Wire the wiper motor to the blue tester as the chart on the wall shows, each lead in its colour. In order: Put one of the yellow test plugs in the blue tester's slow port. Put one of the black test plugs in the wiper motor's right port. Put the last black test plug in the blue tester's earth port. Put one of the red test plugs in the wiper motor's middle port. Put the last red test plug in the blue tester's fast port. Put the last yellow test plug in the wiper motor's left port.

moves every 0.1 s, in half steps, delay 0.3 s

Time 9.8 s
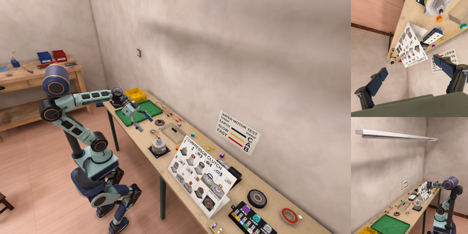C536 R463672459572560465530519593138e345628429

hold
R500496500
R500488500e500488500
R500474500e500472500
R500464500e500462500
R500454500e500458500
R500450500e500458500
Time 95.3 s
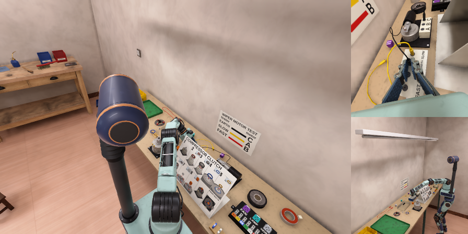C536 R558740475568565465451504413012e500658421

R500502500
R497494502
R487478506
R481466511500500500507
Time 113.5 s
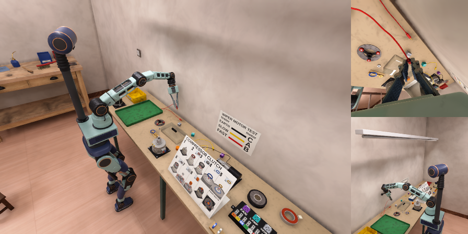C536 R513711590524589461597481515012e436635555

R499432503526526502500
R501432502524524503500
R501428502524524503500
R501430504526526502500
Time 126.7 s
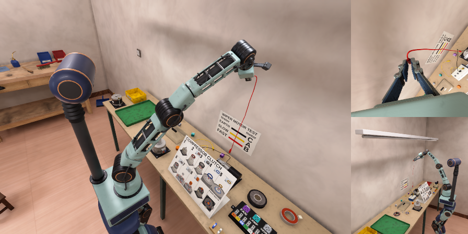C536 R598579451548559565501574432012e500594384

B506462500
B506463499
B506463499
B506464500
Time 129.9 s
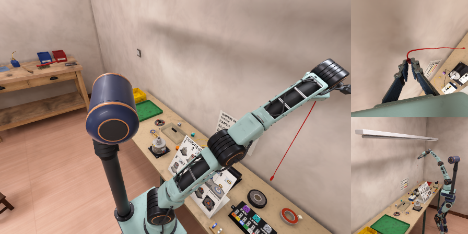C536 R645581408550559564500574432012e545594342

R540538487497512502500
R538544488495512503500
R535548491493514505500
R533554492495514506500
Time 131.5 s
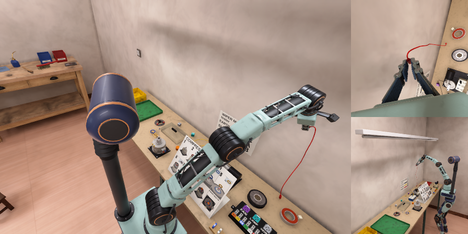C536 R661620406556576534466558426012e546597350

R439520535494502509500
R443518534494500509500
R456516528495500506500
R463510523496500505500
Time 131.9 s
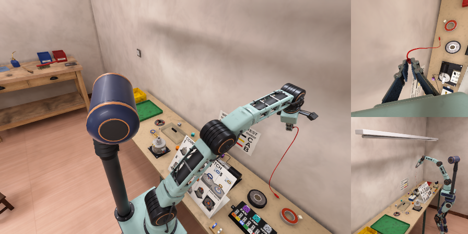C536 R648626414551581529460553425012e538592353

R465508519498500504500
R468508520499502506500
R466508521499502506500
R471508518498500504500
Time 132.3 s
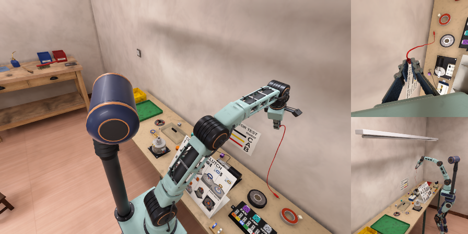C536 R638630420548584526458548423012e534590355

R477508513
R486506507498500501500
hold
R498500501
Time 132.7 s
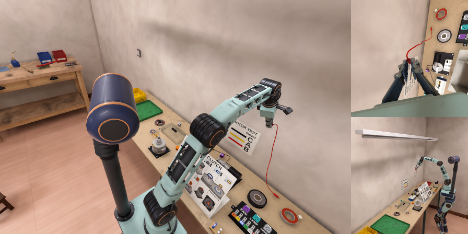C536 R631631425545586525455546423012e531589356

hold
hold
hold
hold
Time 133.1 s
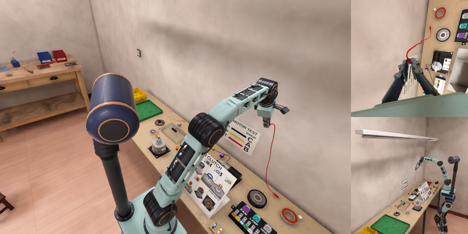C536 R629632426545586524455545423012e530589357

R479506512499500503500
R456514525496502505500
R440522536493502505500
R433528541493502507500
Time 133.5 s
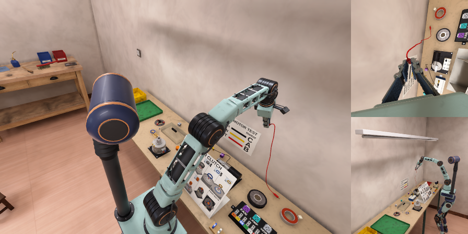C536 R629632426545586524455545423012e530589357

R432536539494502509500
R437544536491502508500
R439562532490504510500
R448580526488506511500
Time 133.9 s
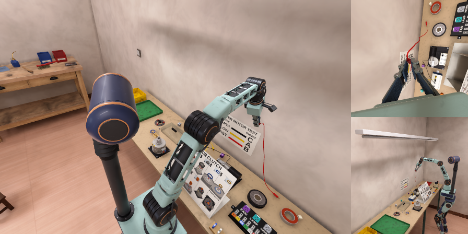C536 R617637433541589520452540422012e525588359

R461592514486508512500
R473600506485508510500e518520529
R486602497484508509500
R493604490484508509500
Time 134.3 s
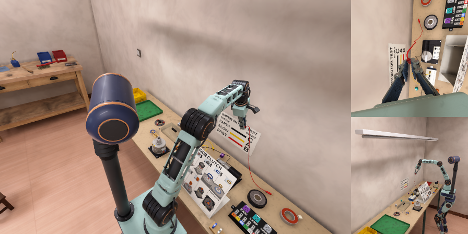C536 R604650440536593512447531421012e523589364

R498604487485508506500
R502602482484508501500
R501600480484508501500
R500600478483506500500
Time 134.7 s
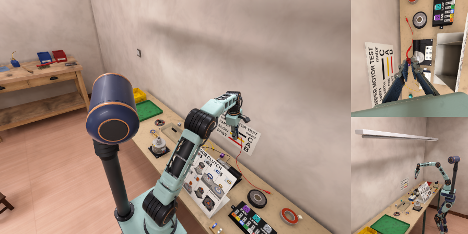C536 R600672440530596499441517421012e527594371

R493600478482506495500
R484600480479506490500
R472592483477504484500
R465586485476502483500e477538555
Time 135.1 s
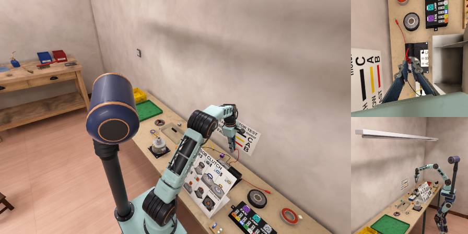C536 R601692436528595487436508423012e531601380

R463574489480502482500e476538550
R467564491485502486500
R474552494490500490500
R481544496493500493500
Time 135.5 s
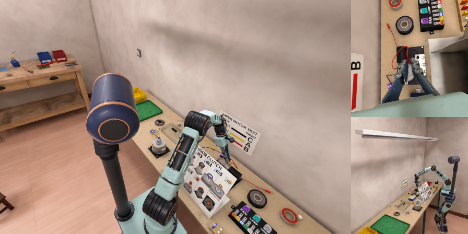C536 R595715432536588468434500425012e528610391

R485540496494500495500
R489536498497500495500
R493522500
hold
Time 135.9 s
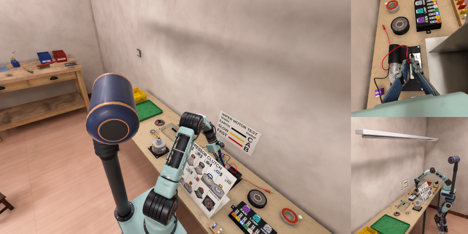C536 R590728430544581460433500426012e523617400

R499500498
hold
hold
R501504502
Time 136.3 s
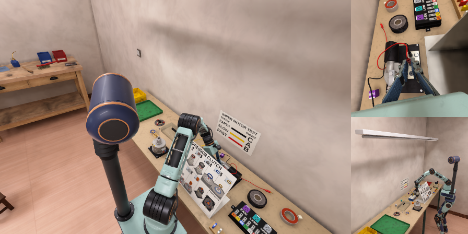C536 R588733430546579459433500426012e522620403

R501508502
R501512502
R500512500
R500512500
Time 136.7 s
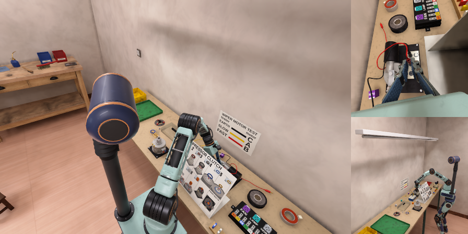C536 R588733430545579459433500426012e522620403

R500510500
R500512500
R500514500
R500510500
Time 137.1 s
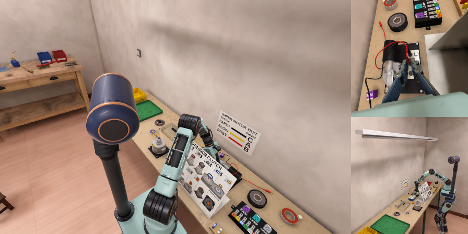C536 R588736430545579459433500426012e522622404

hold
hold
R500514500
R500522500
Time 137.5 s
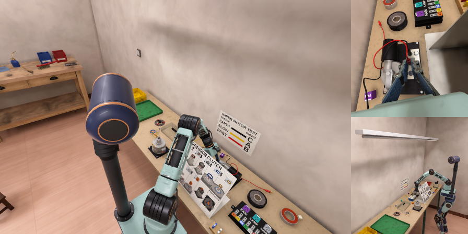C536 R588738430546579459433500426012e523623404

R500528500
R500528500
R500536500
R500540500
hold
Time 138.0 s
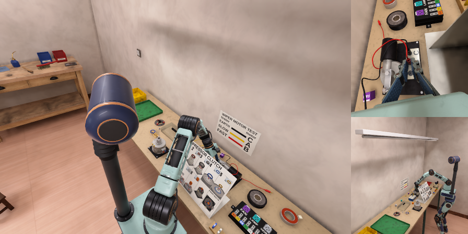C536 R588739430546579459433500426012e523625405

hold
R501524497
R502514499
R502504499
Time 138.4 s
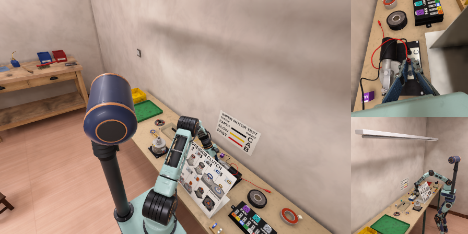C536 R588740430547578458433501426012e522627407

R502496499
hold
hold
R500496500500500500511
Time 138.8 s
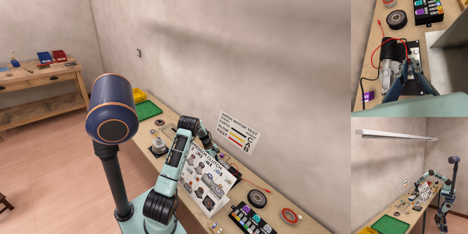C536 R588740430546579459433500426012e522625406

hold
hold
hold
R498498501
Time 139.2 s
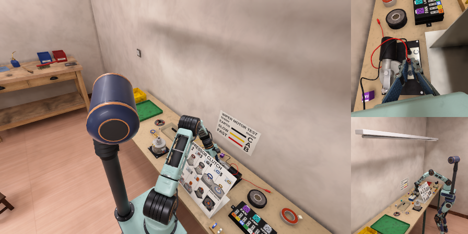C536 R588740430545579459433500426012e523625405

R492486506
R483474514500500500507
R479466519
R477462520
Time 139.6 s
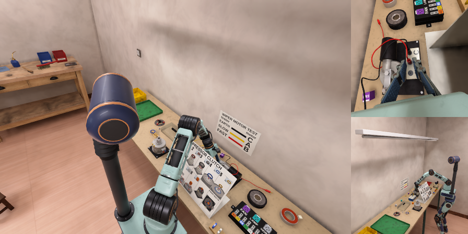C536 R588740430546579459433500426023e523624405

R473450524
R467442530
R470450528e490484492
R479466519
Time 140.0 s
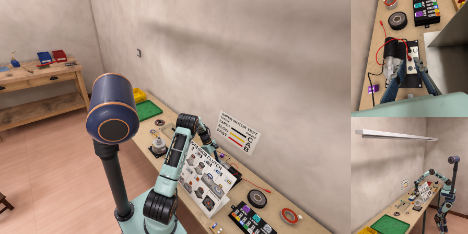C536 R584732434546579460433500426030e520621404

R490482510498500501500
hold
R500500500
hold
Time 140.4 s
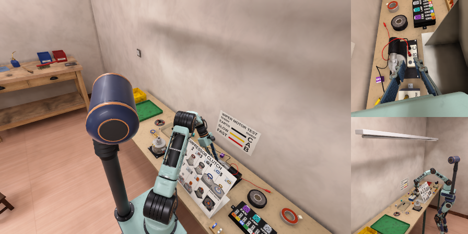C536 R578722439546579459433500426030e517617402

R502500499500498500500
R507496500497492502500
R514492500490484507500
R522490497485476510500
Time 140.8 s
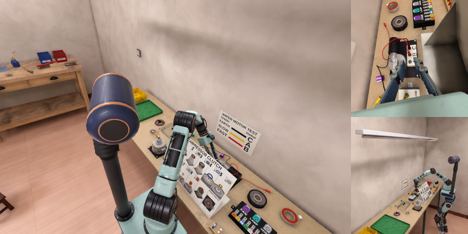C536 R577721440545579459433500426030e517617402

R527488496483472511500
R529486497483470511500
R531488496483470514500
R532490493483470514500
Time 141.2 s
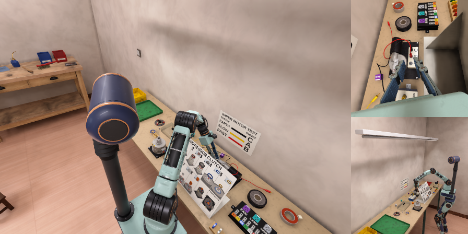C536 R580719440546579459442492419030e518616402

R534490493482470512500
R532492493483470511500
R532494493483470511500
R532494490482470512500
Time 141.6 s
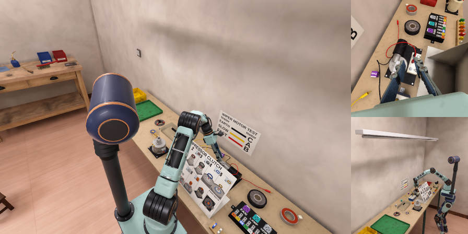C536 R587717438548578460464476410030e522616400

R534496489482470512500
R534498489482470512500
R534498489482470512500
R533498487482470512500
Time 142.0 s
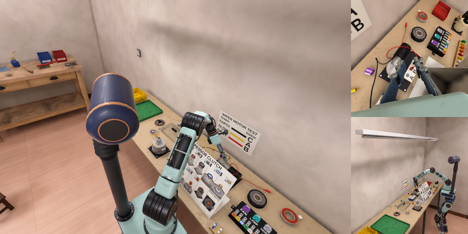C536 R594715437550577460488461409030e526616398

R534498486481470511500
R533498487481470511500
R533500487480470514500
R533502487480470514500
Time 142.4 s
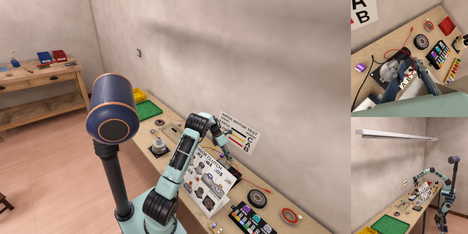C536 R602714434551577461513448415030e530616396

R533502487482472512500
R533500487481470511500
R533500487481470511500
R531502486481470511500
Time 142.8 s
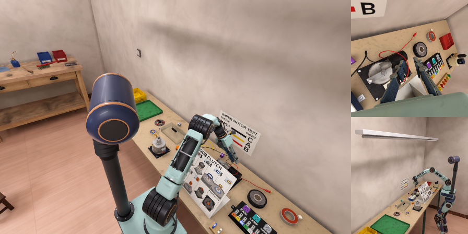C536 R609714431552576461536439430030e534617394

R533504487481472511500
R531504486479472512500
R531504486479470512500
R531506486482470512500
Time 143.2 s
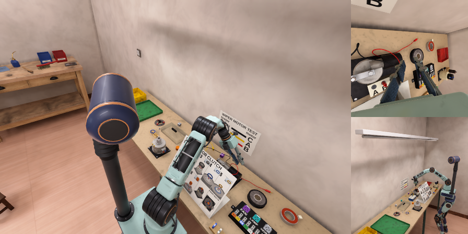C536 R616715428554575462556434450030e538617392

R531508486481472511500
R531510489479472512500
R529510490479472512500e524512489
R530510487481472511500
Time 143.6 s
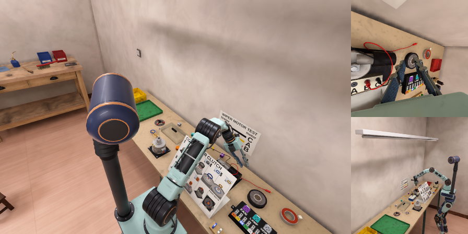C536 R623716425556574462571434474030e542619390

R531514486481472511500
R530518487479470512500
R528520488478470510500
R528522491478472510500
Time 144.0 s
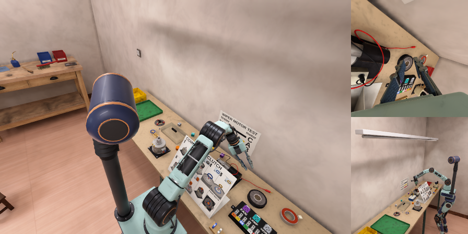C536 R630718422557573463579439501030e547621388

R529520490479472512500
R528522488479472512500
R528524488479472512500
R528524491481472511500
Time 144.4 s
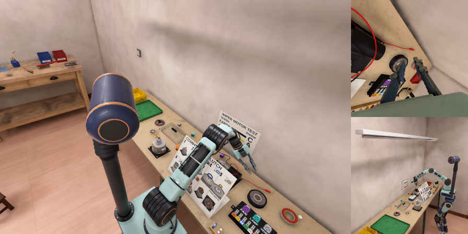C536 R635722420558572463581447525030e551625387

R526526489481472511500
R525524490478470510500
R525526490478470510500
R526526489478472510500
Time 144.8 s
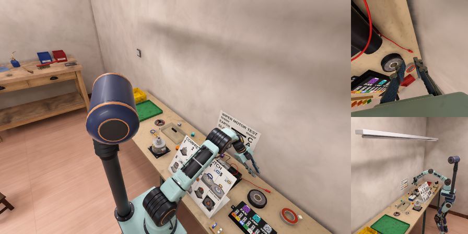C536 R642727418559572464578461549030e555630386

R525526487478472510500
R525526490479472512500
R523524491481474511500
R519520492484478509500
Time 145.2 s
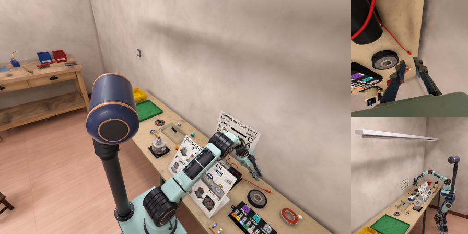C536 R648733415561571465565480573030e558634385

R513514494489484505500
R508508497494490502500
hold
hold
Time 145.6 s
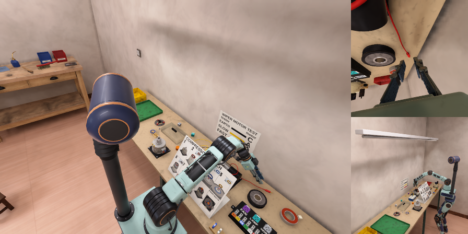C536 R653738413562571466551497586030e561639384

hold
R522500483
R543502468
R547514463
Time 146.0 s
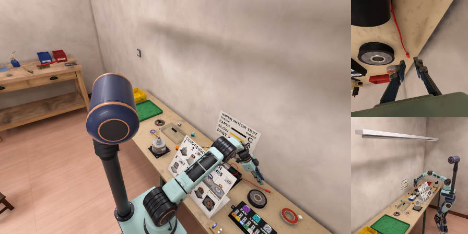C536 R654739413563571467547500588030e562640384

R536526475
R523538484
R512544492
R505542497
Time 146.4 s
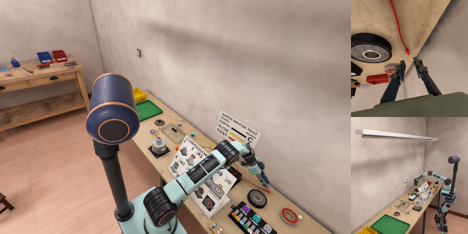C536 R662741406562571467547500588030e565642381

R504536499
R502528499
R500522500
R500512500
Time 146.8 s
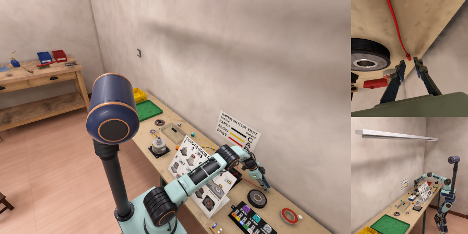C536 R665749405562571467547500588030e567650381

hold
hold
R500508500501500502470
hold
